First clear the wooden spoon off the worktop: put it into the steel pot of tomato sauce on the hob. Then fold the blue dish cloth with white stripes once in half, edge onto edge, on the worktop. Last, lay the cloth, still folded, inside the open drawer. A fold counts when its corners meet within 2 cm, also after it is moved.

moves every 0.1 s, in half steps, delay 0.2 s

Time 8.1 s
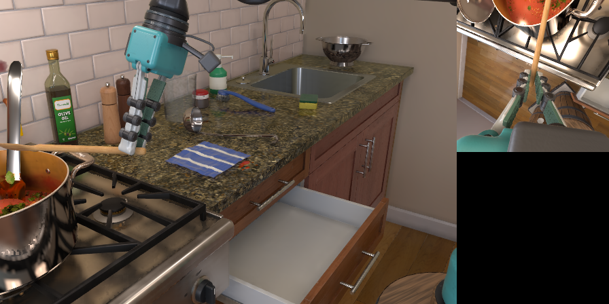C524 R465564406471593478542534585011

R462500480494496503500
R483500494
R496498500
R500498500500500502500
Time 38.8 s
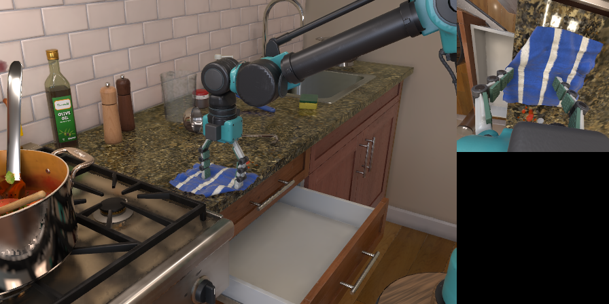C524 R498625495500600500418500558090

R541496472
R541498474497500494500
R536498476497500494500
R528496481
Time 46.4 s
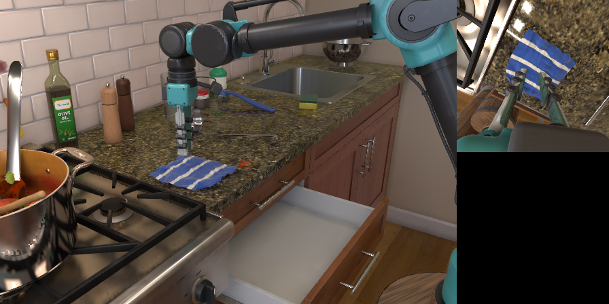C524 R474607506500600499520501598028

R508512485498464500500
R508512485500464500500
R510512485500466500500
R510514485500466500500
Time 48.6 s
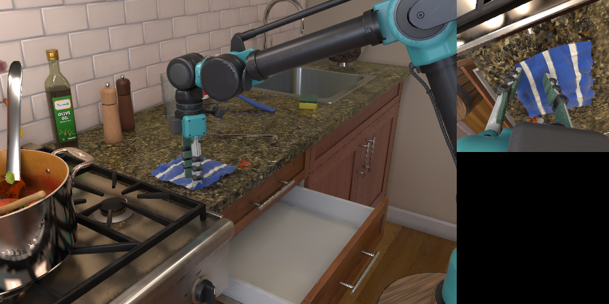C524 R478622497501600498460502591047

hold
R504498500
hold
R500498498
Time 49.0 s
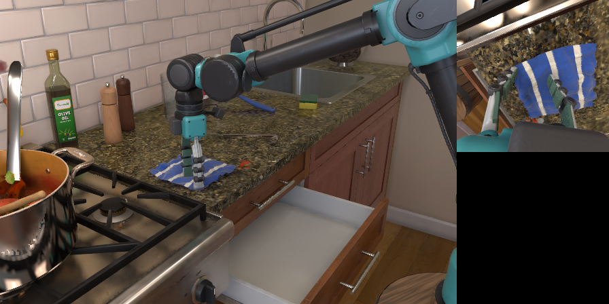C524 R478623497501600498460502591066

hold
hold
hold
R502500500502500502500
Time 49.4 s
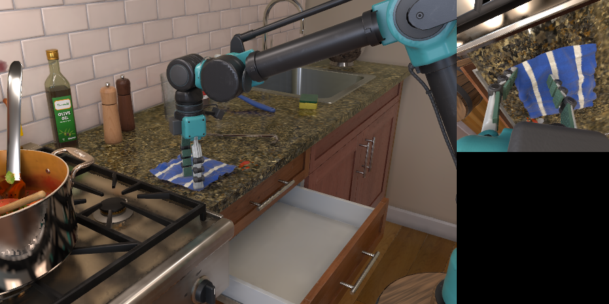C524 R478623497501600498460502591066

R502500498504500504500
R502498498504500502500
R502498500
hold
hold
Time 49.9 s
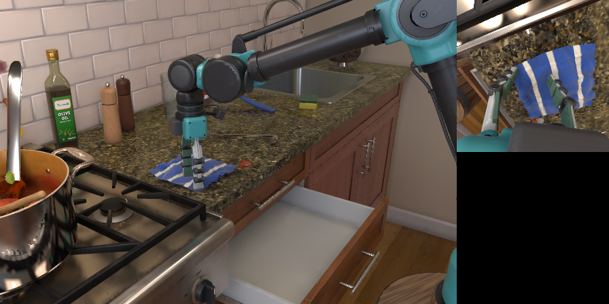C524 R478623497500600500460499591066

R502486502
R502474504500504500494
R503464514500514500496
R505460524498526500492
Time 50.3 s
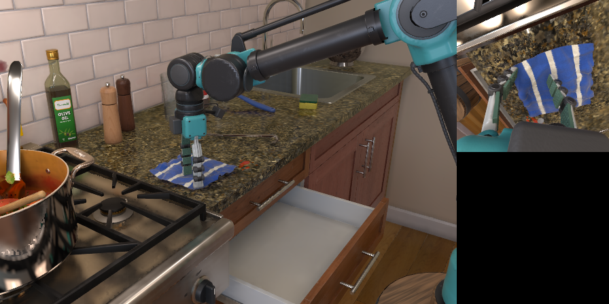C524 R478622497500600501460499591066

R505466532498532500500
R506476534500536500489
R506482534500536500500
R506484534500536500491
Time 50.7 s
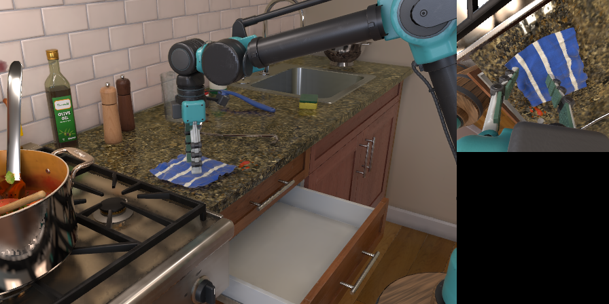C524 R479615503500600500478500598061

R506484534502536500500
R506482534502536502495
R506482534500538502500
R506482534500538500496
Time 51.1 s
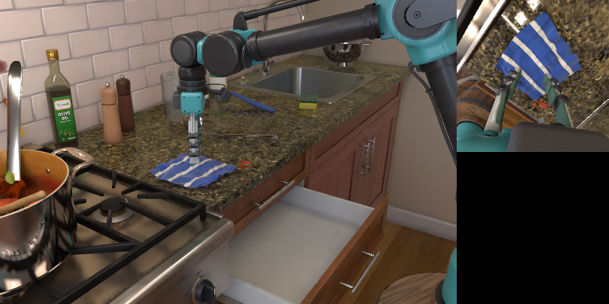C524 R480612510500600500505500600049

R503484532500536500500
R504482534500536500496
R506482536500536500500
R506482534502536500497
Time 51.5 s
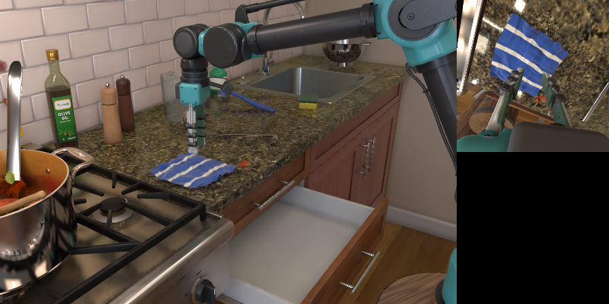C524 R480609517500600500533500594040

R505484528502530500500
R504488522500522500500
R503492512500512500500
hold
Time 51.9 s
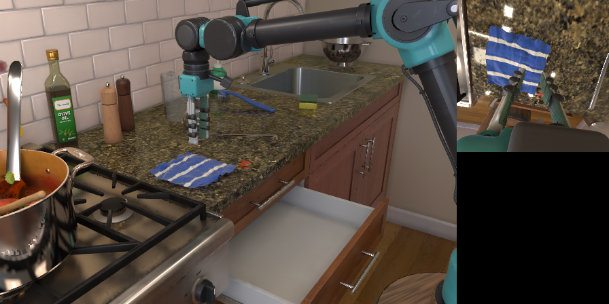C524 R481606524500600500554500584035

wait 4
R502496498
hold
hold
hold
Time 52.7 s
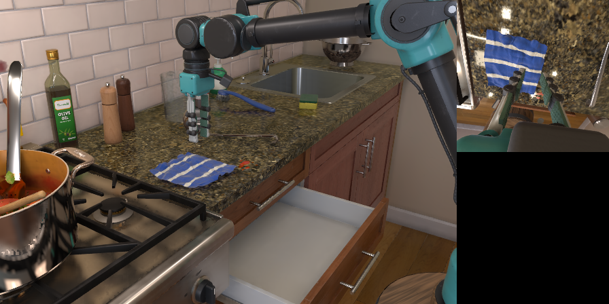C524 R481605525500600500557500582035

R506508497500502500500
R512522497
R520540496500502502500
R526554495
R522554496500502500500
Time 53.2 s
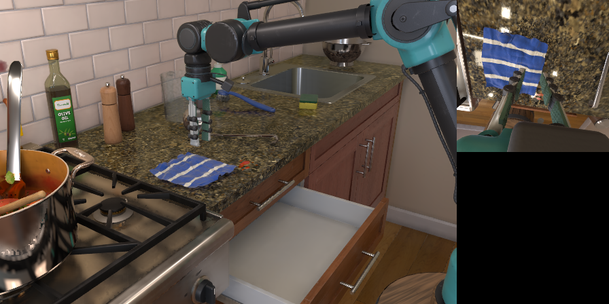C524 R482609525500600500558500582035

R514546497
R508534497
R506522497
R504510500
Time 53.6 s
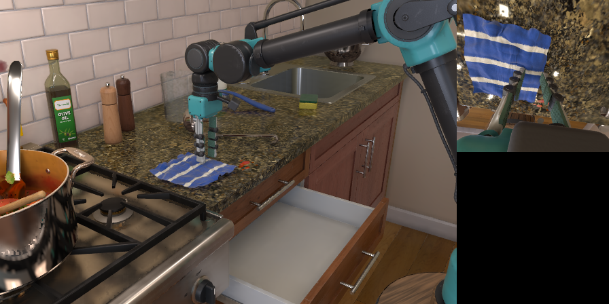C524 R486620524500600500559500581035

hold
hold
hold
R500498500500500500490
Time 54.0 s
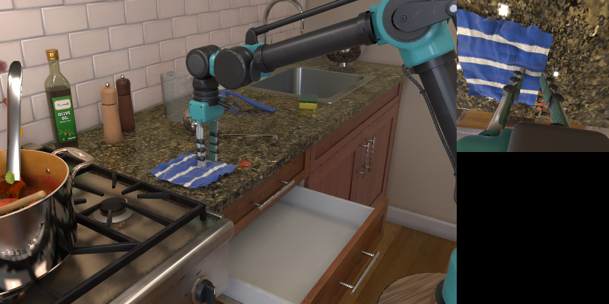C524 R486622524500600500559500581035

R500498500500500500490
R500500500500500500490
R502500500
hold
R500500500500500500490
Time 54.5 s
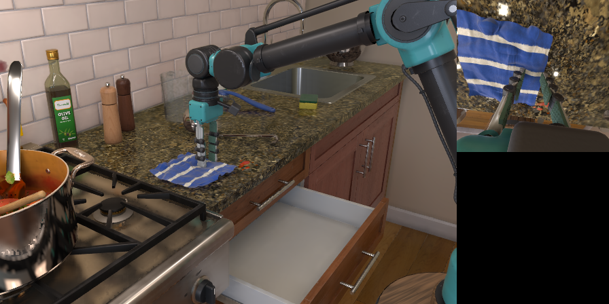C524 R486622524500600500559500581034

R500500500500500500490
R502500498500500500490
R502500498500500500493
R500500500500500500495
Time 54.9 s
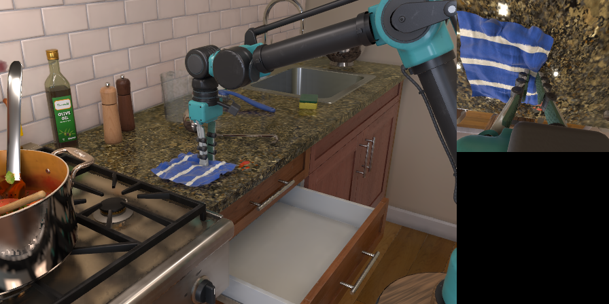C524 R486623524500600500559500581015

R502498500
R504498498
hold
hold
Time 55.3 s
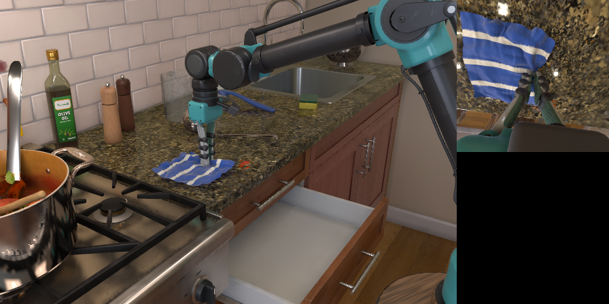C524 R486623524501600500559500581005

R502498500500500500490
hold
hold
hold
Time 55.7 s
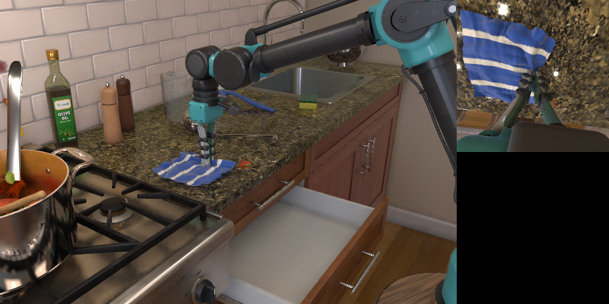C524 R486623524500600500559500581002

R503498510
R505496524
R508494537
R513494547
R517496550
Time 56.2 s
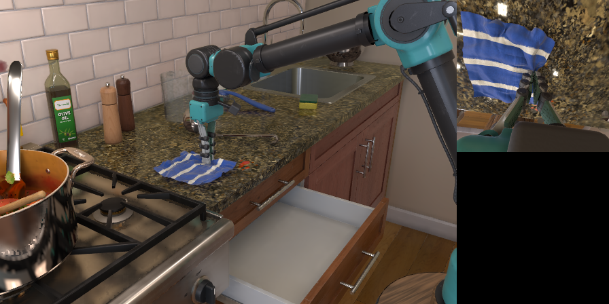C524 R487623525501600500559500581002

R524496552
R528496551
R531496549
R526496537
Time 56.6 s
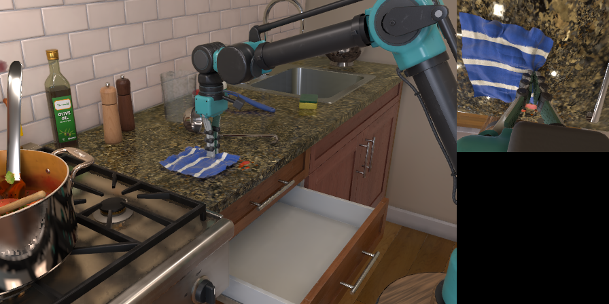C524 R489622535500600500559500581002

R521496526
R511496513
hold
hold
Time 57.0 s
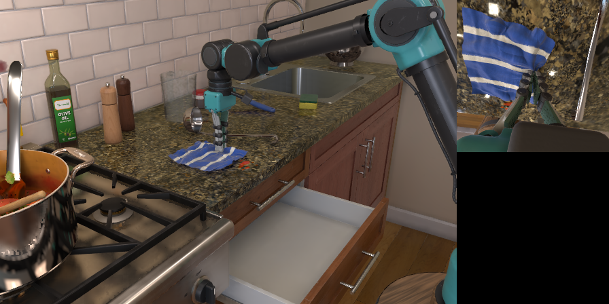C524 R495622545500600500559500581002

hold
R500494498508500495500
R500492496515500490500
R499490494522500484500
R497488494528502481500
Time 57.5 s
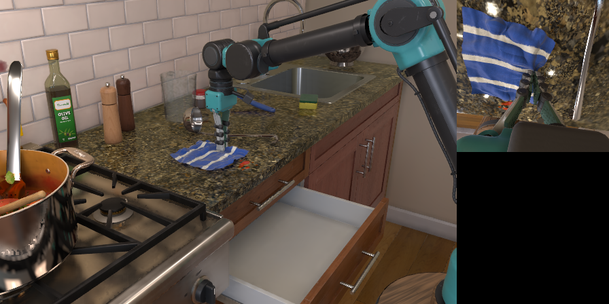C524 R496622546502600502559498581002

R497488492530502479500
R497488492530500479500
R497488492530500477500
R497490492530500477500
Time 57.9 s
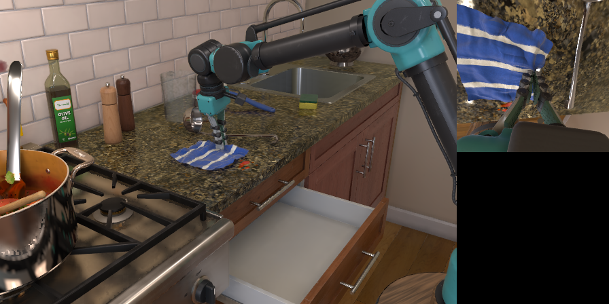C524 R495620545513598517558478578002

R495492492530500479500
R495492492530502479500
R495492492530502479500
R495492490530500479500
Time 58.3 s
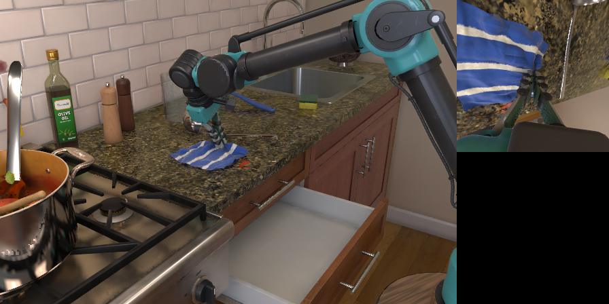C524 R494619544530587540551450570002

R493492487530500477500
R488490481530502477500
R479490474530502479500
R474488467528502479500
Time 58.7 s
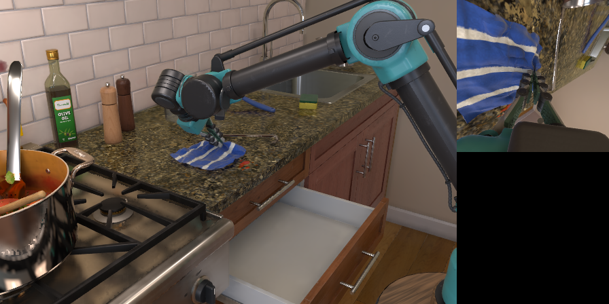C524 R492618542543570557542428556002

R476490466524502481500
R483492474517502488500
R493494487509500493500
hold
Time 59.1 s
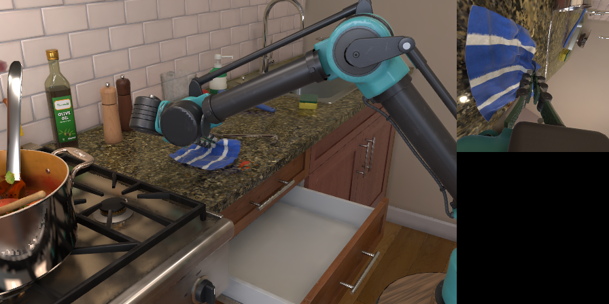C524 R487616536553550569530413539002

hold
hold
hold
R497498492
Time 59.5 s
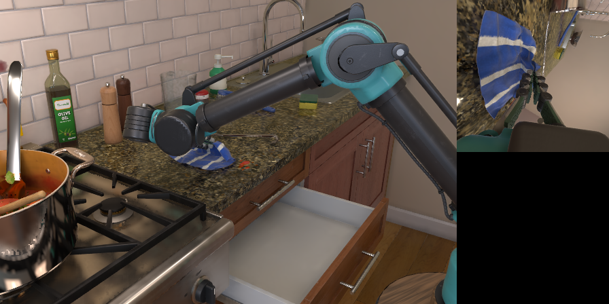C524 R486616534555545571527411536002

R488500483498500502500
R481504474496502504500
R477508470494502505500
R477514472492500505500
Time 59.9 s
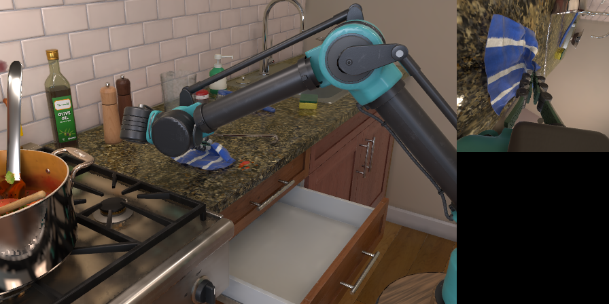C524 R484616531554546570528411537002

R479516474493500507500
R486516479493500507500
R490512483492500505500
R495506492
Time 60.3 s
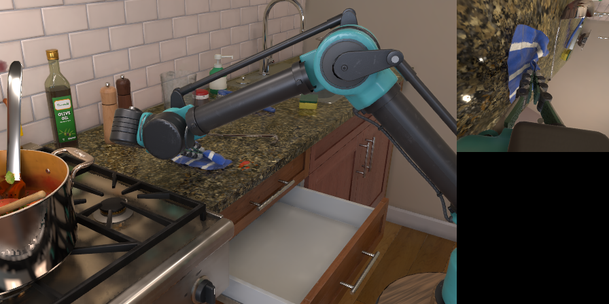C524 R478620526553552567532414541002

hold
hold
R504496500
hold
hold
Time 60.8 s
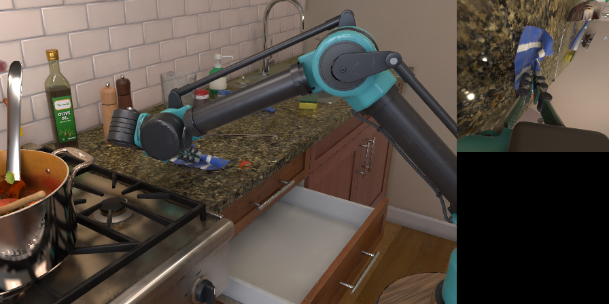C524 R477622524552554566533416543002

hold
R504496502
hold
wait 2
R502494500500500502514
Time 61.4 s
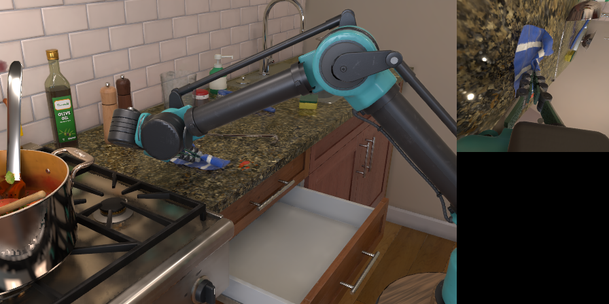C524 R477622525552554566533416543002

R504492502
R506488503500500500500
R506488503
R504490502
R500492498
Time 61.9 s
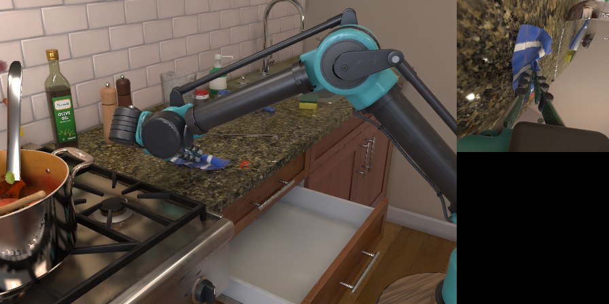C524 R478621525552554566534416543010

R495490490
R490486481498500502500
R483476474491500507500
R479466470483500514503
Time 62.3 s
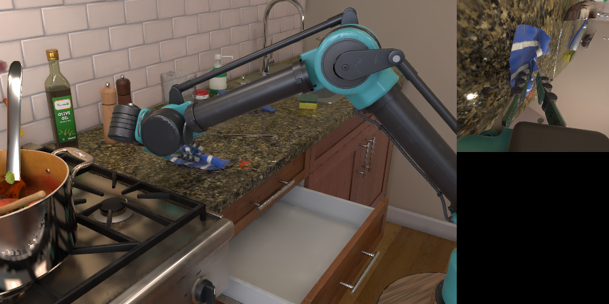C524 R477619524552554566533416543016

R486468479478500518500
R493474491474500521505
R500476500470500523500
R502478504470500523500
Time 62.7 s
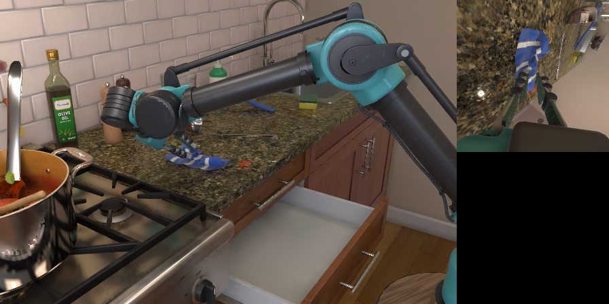C524 R473615519548563561539422550016

R505478510470500523500
R503478514470500523500
R506478517470500523500
R508478519472500523500
